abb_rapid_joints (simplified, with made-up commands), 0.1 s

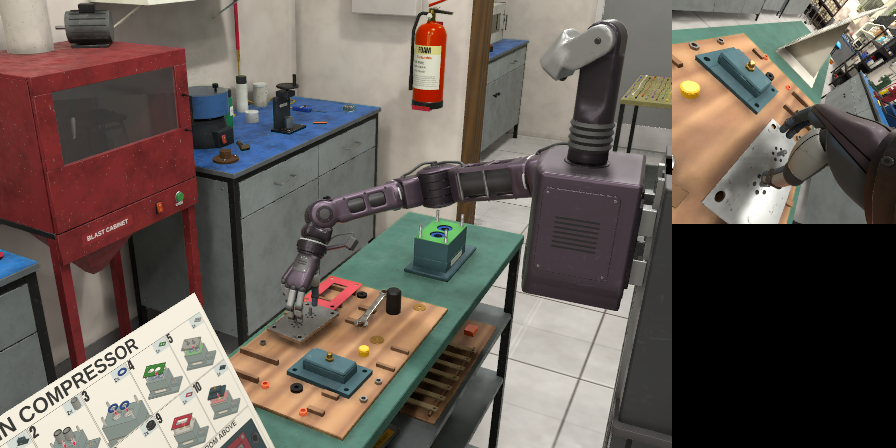R joints 72 19 -84 63 101 -58 -52, 555 9 64, -1 -4 -100, 7 100 -5, 56, tips 13 5 104, 20 73 105, 6 73 106, -8 34 56, -18 32 50. Torso joints 734. Base. Camera -14 1079 775, 39 -83 -39, -91 -42 0
MoveAbsJ [71.6,19.3,-84.5,62.9,101.4,-57.6,-51.5], v10, fine, tool0;
g_MoveTo 55.6;
Set_thumb [12.7,5.3,104.5];
Set_index [19.7,73.4,105.1];
Set_middle [5.6,73.5,105.6];
Set_ring [-8.1,34.1,55.6];
Set_little [-18.0,32.5,49.8];
Set_torso [734.3];
Set_base [0.0,0.0,0.0];

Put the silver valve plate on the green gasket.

MoveAbsJ [74.3,14.8,-87.4,59.5,97.9,-59.1,-45.7], v200, fine, tool0;
g_MoveTo 58.6;
Set_thumb [12.8,3.5,104.4];
Set_index [19.7,74.8,105.0];
Set_middle [5.5,75.0,105.5];
Set_ring [-8.2,34.1,55.8];
Set_little [-17.8,32.5,49.9];
Set_base [0.0,-0.1,0.0];
